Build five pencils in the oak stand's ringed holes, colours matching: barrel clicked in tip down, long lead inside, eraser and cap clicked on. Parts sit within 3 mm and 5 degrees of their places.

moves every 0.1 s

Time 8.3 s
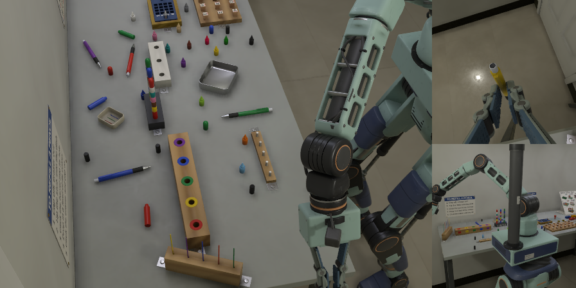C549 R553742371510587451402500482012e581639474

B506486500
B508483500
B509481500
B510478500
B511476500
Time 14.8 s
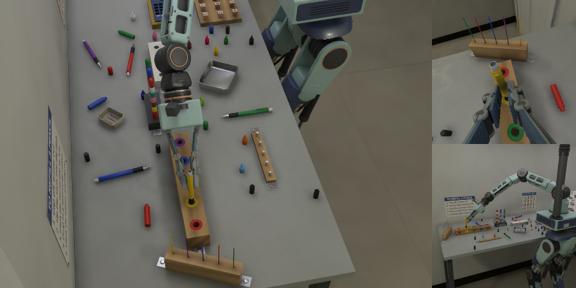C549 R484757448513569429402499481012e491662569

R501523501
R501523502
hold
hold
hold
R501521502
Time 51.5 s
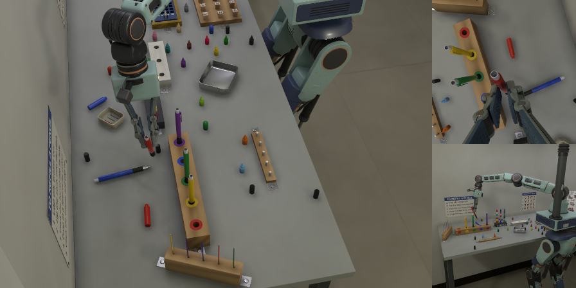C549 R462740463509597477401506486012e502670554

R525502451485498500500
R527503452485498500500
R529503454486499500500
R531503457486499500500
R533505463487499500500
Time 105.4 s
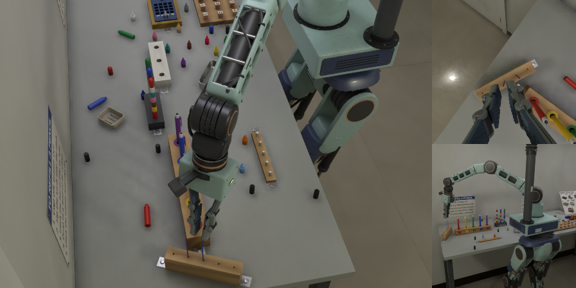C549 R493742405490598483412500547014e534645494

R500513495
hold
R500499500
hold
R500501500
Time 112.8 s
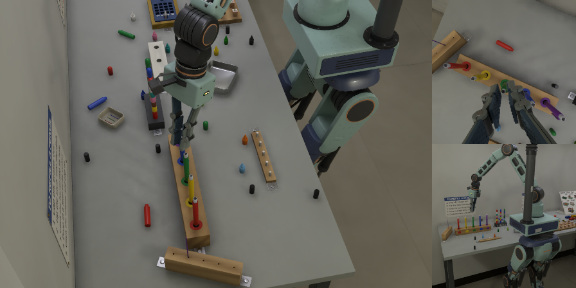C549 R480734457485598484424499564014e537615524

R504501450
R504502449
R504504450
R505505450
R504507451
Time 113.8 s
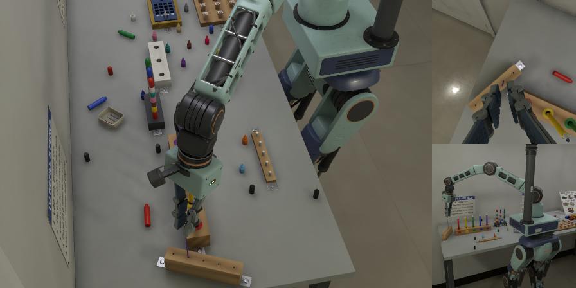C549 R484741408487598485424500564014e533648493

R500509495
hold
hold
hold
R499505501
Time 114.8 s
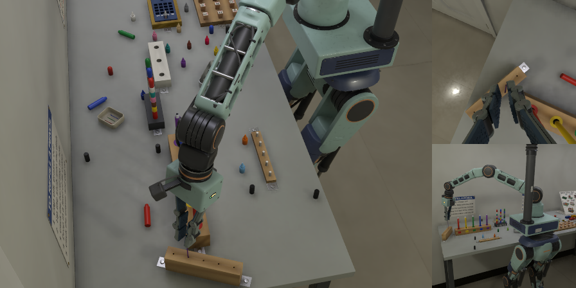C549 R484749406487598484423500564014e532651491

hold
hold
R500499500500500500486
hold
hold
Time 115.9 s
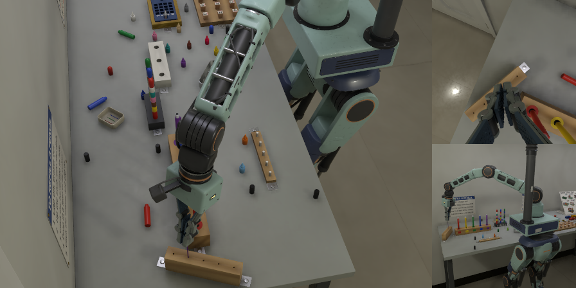C549 R484750406487598484424500564002e532652491

R499467502
R497456509
R493455518
R487458531
R484467540e501466527
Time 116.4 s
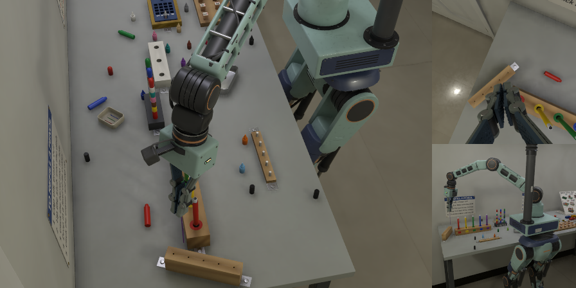C549 R481728414486598483423500564002e533637499

R482474544
R481477547
R481479548
R481481548
R480482549
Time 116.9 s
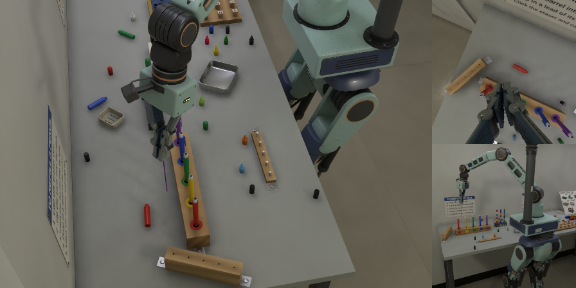C549 R471716440486598483423500564002e533621517

R480484550
R480485550
R480486549501500499500
R481489548
R482492544
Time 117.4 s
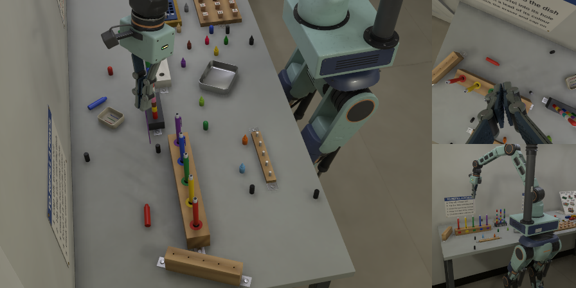C549 R460708467487598484423500564002e533613533

R490495526
hold
hold
hold
B499501500
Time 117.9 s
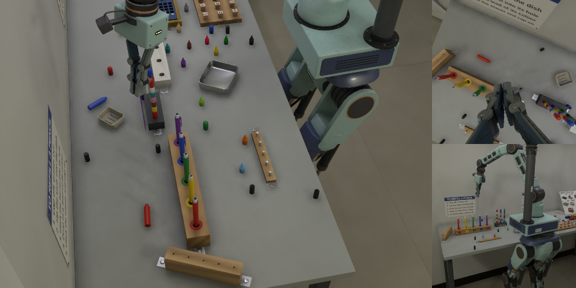C549 R458706474487598484423500564002e534611536

B490501500
R500500500 B475501500
B461501500
B454502500
B456502501
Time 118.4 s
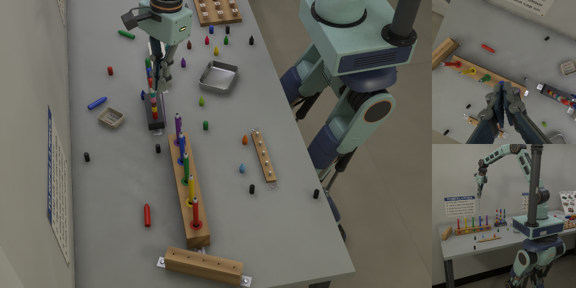C549 R472706477487598484423500564002e548611538

B466501501
B484500500
hold
hold
hold
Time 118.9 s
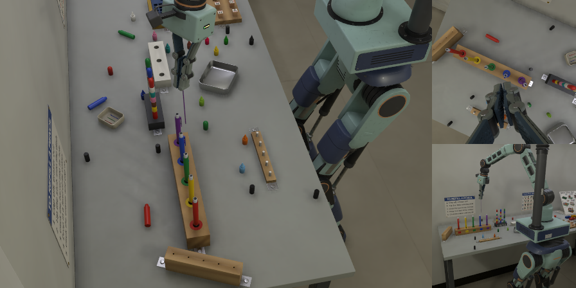C549 R481707478487598484423500564002e557611540

hold
hold
hold
R494494514
R489489528
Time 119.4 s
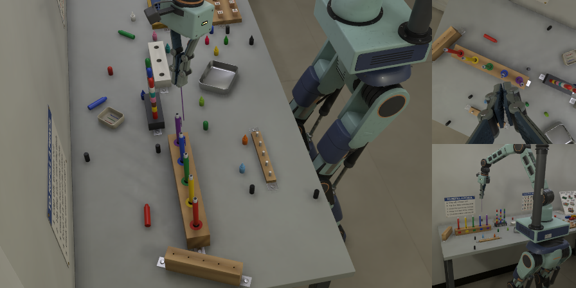C549 R480705482487598485423500564002e557611541

R488495531
R490505525
R494514514
R498515506
R500510501
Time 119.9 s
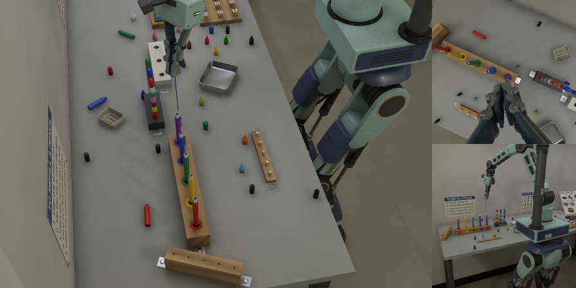C549 R476709492487598484423500564002e556610545

hold
hold
hold
R500503500501500501500
R500507501501500502500
R500508500501500502500
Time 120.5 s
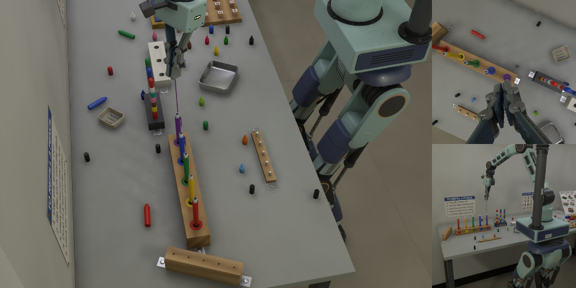C549 R476711491486598485423498564002e556610545

R499508500
R499512499
R500517500
R501526500
R501534501
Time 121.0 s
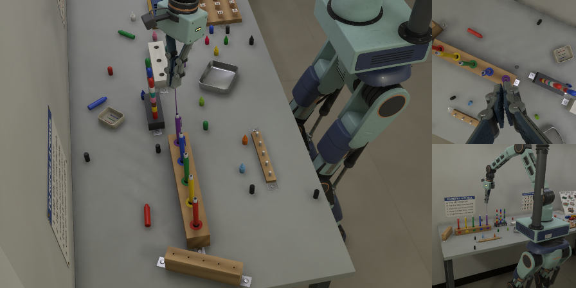C549 R476719491485598486423497564002e553612543

R500541500
R500542500
R500536500
R500527501
R500514501
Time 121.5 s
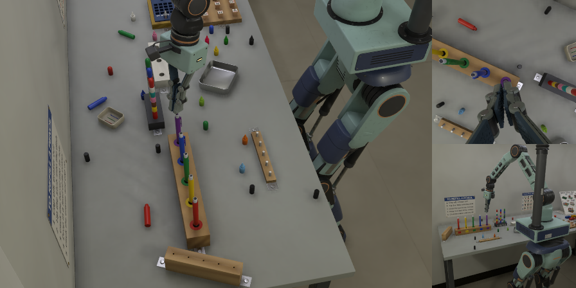C549 R476739491485598486423497564002e546618539

R500504500
hold
hold
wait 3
R500500501
hold
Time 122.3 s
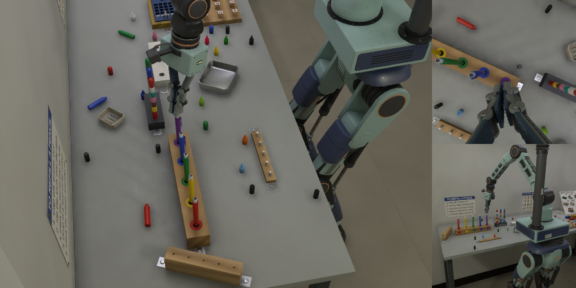C549 R476740492485598486423497564002e546619539

hold
hold
R500500500500500500510
hold
hold
hold
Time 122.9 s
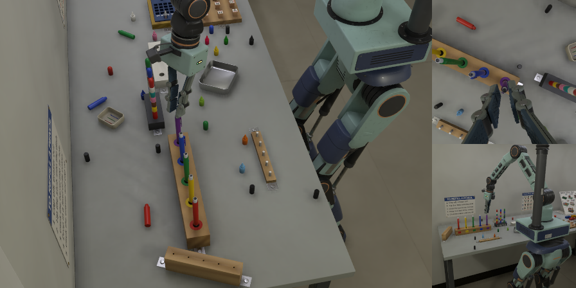C549 R476740492485598486423497564016e546618539

hold
hold
R509494502501501499500
R520490505501502498500
R532499508502503497500
R541514511503504496500
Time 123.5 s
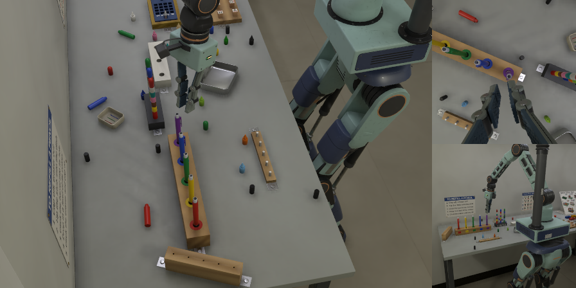C549 R484739494487598488425498566016e551615540

R545522512503505496500
R545524511503505496500
R543525511503505496500
R544528512503505495500
R543529511503505495500
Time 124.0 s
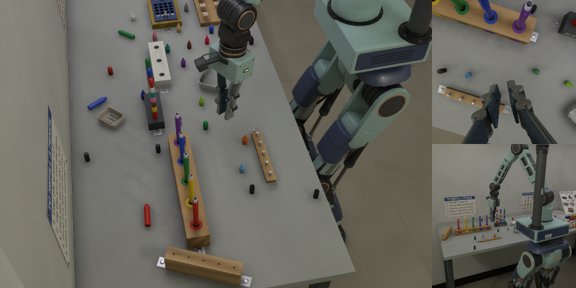C549 R509752500493600494432500573016e556613537

R540529510503505496500
R535529509503504496500
R529529508503504497500
R519526505503503498500
R510521502502502498500
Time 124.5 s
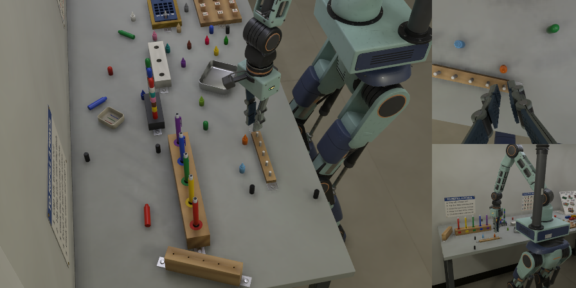C549 R526768504499600500438499578016e555618528

R504512501
hold
hold
hold
R500505500
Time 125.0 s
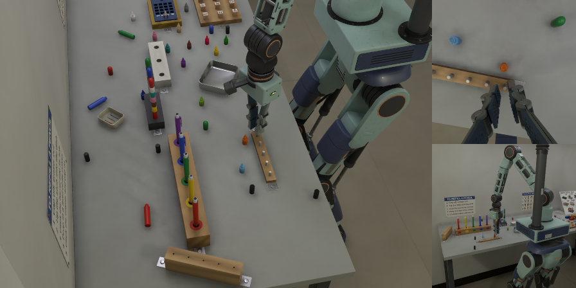C549 R527771504500600500439500579016e553620526

R500509500
R500511500
R500510500
R500509500
R499506500
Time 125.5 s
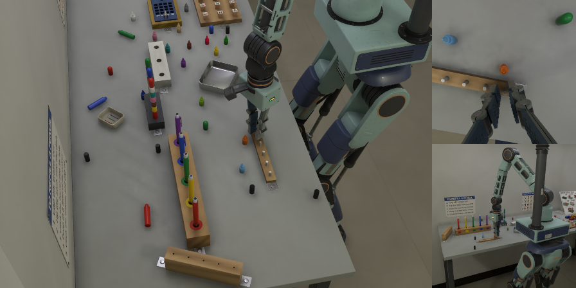C549 R527776504500600500439500579016e550624524

hold
hold
R501500500500500500484
hold
R500500500
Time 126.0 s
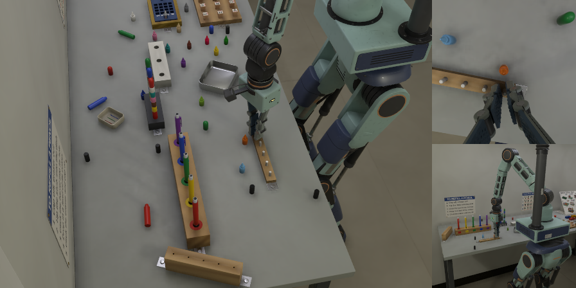C549 R527777504500600500439500579006e550624523

hold
hold
hold
hold
hold
R498486499500496500500
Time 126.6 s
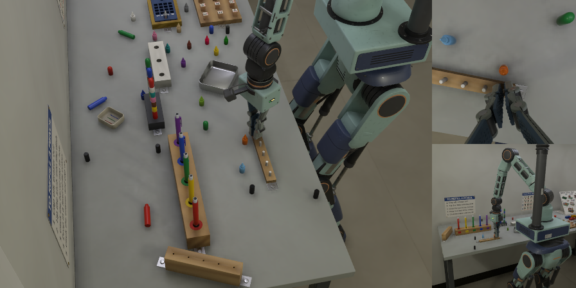C549 R527777504500600500439500579005e550624523

R494471496500492500500
R486463491500489500500
R478461485500485500500
R472463482500483500500
R467465480500483500500
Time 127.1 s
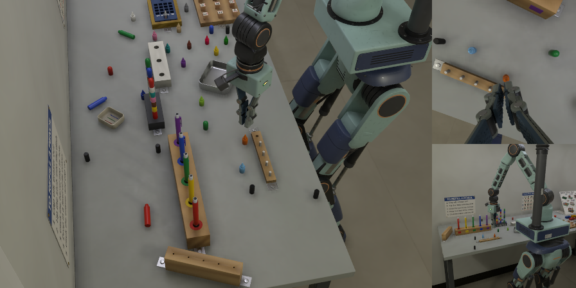C549 R518758499500600500422500562005e555616532

R466469478500484499500
R465471476500483500500
R464474477500483500500e491507497
R463475476499484500500
R462477475499484500500
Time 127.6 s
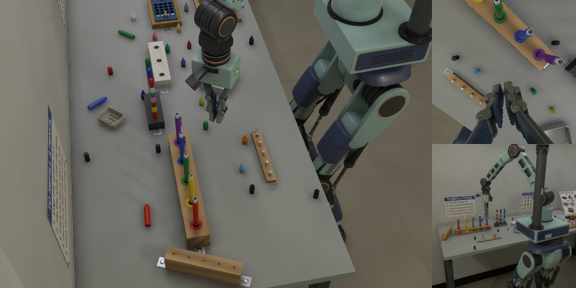C549 R498742486501600500406501535005e549618533

R462479475500483501500
R463484476500485501500
R468490479499487501500
R477500485499490500500
R487509492499494500500
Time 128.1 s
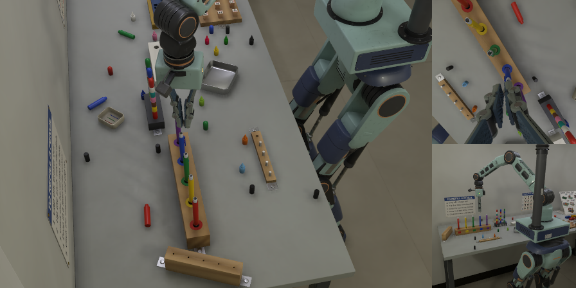C549 R481735475501600500400501509005e539629529

R494509496
R499503499500499501500
hold
hold
hold
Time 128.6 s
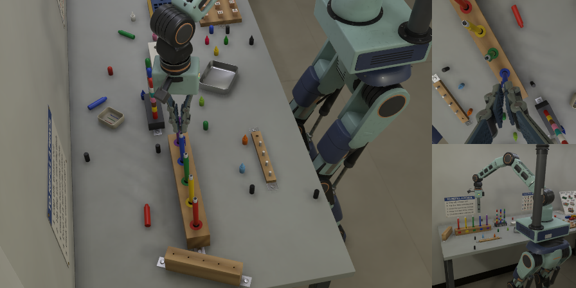C549 R479737474500600500400500506005e538631528

hold
hold
R499504501
R499508501
R499509501
R500506501
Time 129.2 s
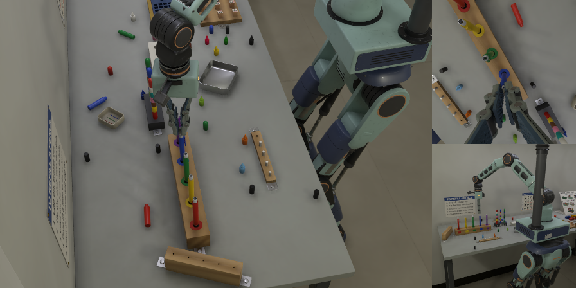C549 R479740474500600500400500506005e537632528

hold
R500501500
hold
hold
R500506500
R501511500
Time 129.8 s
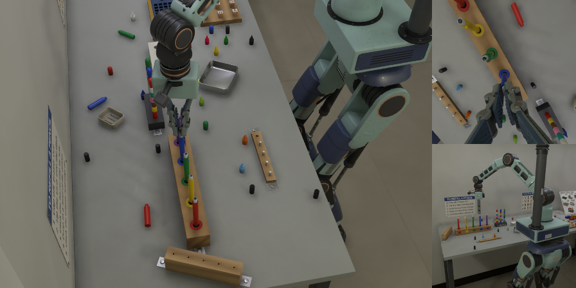C549 R479741474500600500400500506006e537632528

R501509500
hold
hold
R500504500
R500501500500500500510
R500500500
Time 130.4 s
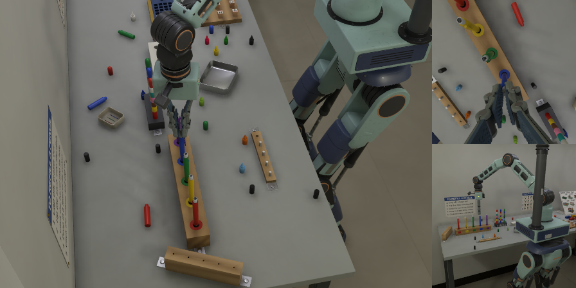C549 R479741474500600500400500506011e537632527

hold
R500499500
hold
hold
R508490502499498499500
R518482505498494499500
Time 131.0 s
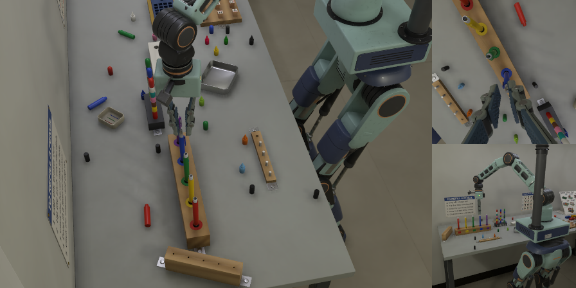C549 R481738475501600499400501504016e538630529

R533491510497490499500
R546507512496487498500
R550516513496486497500
R549519514496486497500
R548524514496485498500
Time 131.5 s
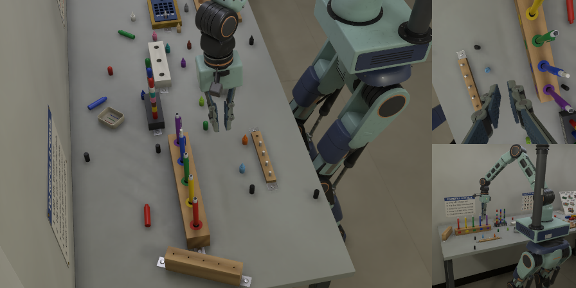C549 R506744482504600492402503479016e546619538

R548527513495485498500
R546530512495485498500
R542532511495486498500
R535534509495487498500
R528536508495488499500
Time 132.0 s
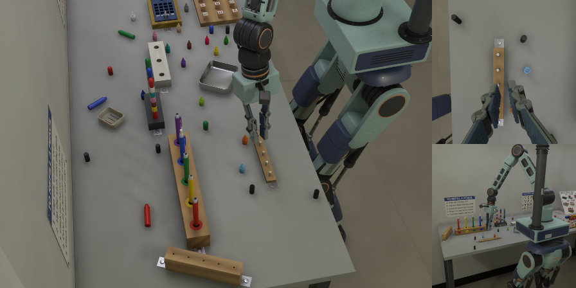C549 R528762487510598484411501454016e544619541

R517532505497491499500
R508524502498494499500
R502514500499497500500
hold
hold
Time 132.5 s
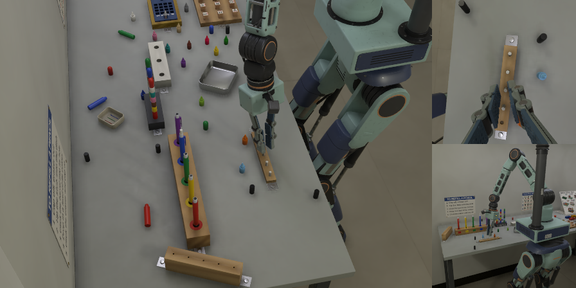C549 R532771488511598482415500447016e538625539

hold
R500504500
R500509500
R500511500
R501511500
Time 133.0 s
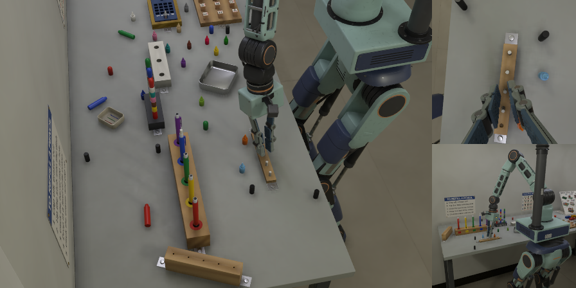C549 R532774488511598482415500447016e536627538

R501509500
R500506500
hold
hold
R500500500500500500484
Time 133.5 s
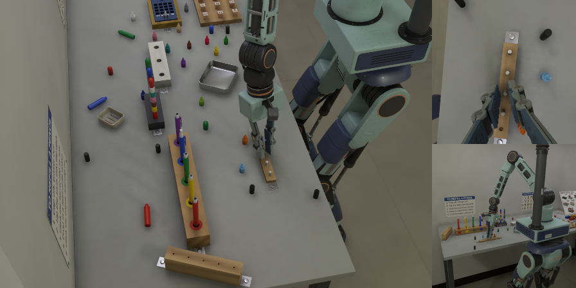C549 R532776488511598482415500447016e535629536

hold
hold
hold
hold
hold
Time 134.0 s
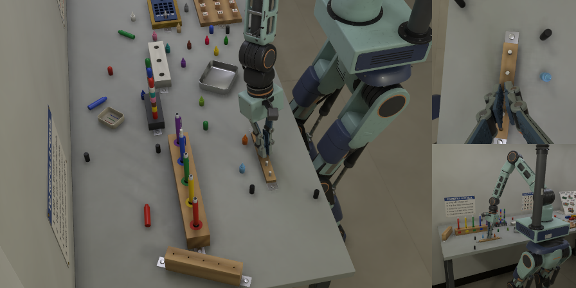C549 R532776488511598482415500447005e535629536

hold
hold
R497487496500501500500
R492474490500503500500
R485468479500505500500
R480469470500507500500
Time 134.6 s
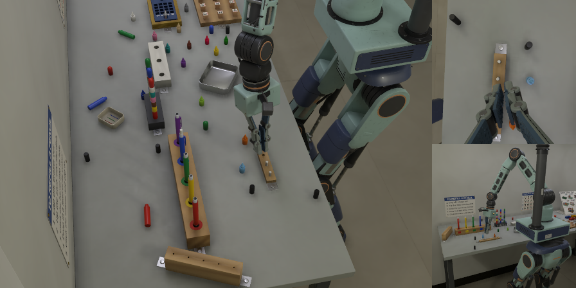C549 R527766482510598482412500452005e539624539

R476470465501507500500
R474472463500507500500
R474474463500507500500
R473474463500508500500
R474476463499508501500
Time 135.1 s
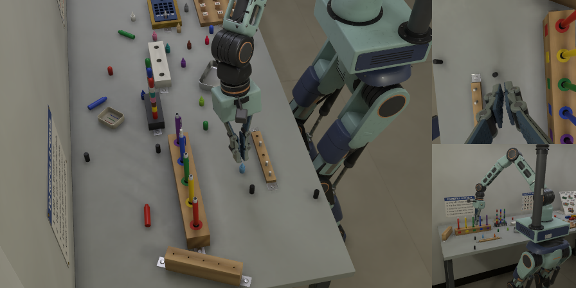C549 R513750462508598481406501465005e542624533

R473475461499507501500
R474477462500507500500
R473478461499507500500
R472479461499507501500
R472480461499508501500
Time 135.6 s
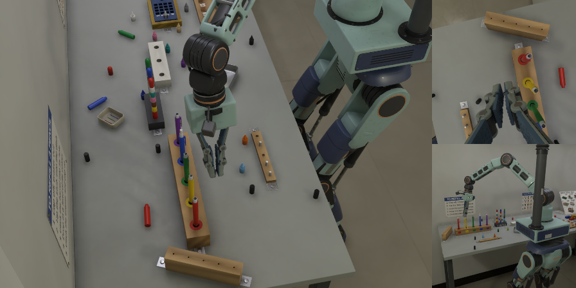C549 R498738441505598481403501477005e540633523

R474484462499507501500
R476489466499506501500
R482499476499505501500
R490507485
R495507493499501501500
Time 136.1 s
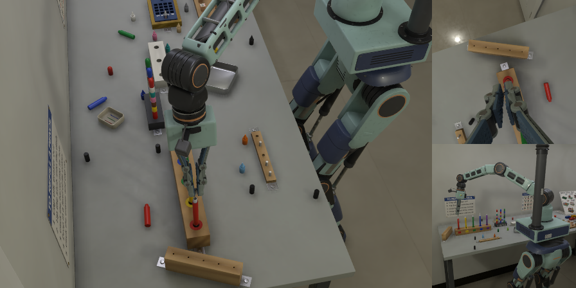C549 R489736428503598480401500486005e537648512

hold
hold
hold
hold
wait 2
R500504500
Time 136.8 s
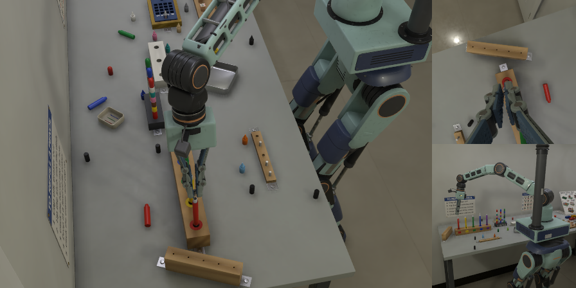C549 R488736428503598479401500486005e537648511

R501507500
R501508500
R500506500
hold
hold
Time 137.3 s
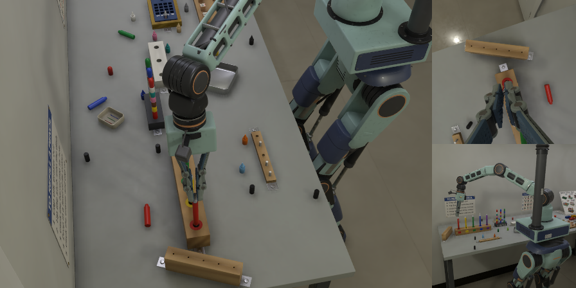C549 R489739428503598479401500486006e536649511

R500500500
hold
R500501500
R500506500
R500510500
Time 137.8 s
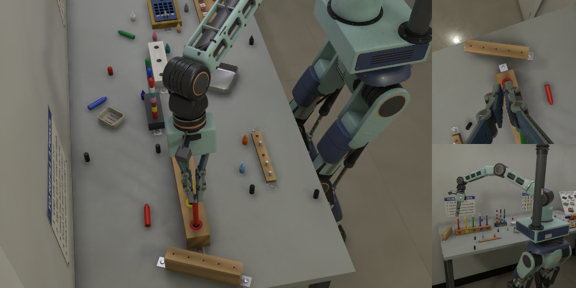C549 R489740428503598479401500486006e536650511

R500508501
hold
hold
R500504500
R500501500500500500510
R500500500
